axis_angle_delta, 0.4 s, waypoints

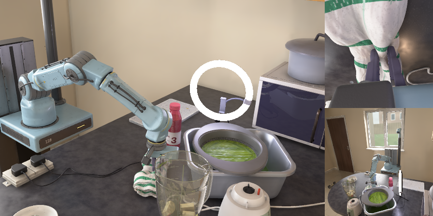R 721 27 35, 0 0 -100, 87 49 0, 13. Camera 1324 -762 716, -54 73 -41, 80 61 3

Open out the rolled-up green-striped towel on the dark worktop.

position: 1.3 0.7 0.0; rotation: -0.11 0.95 -0.30 0.1; gripper: 0.0
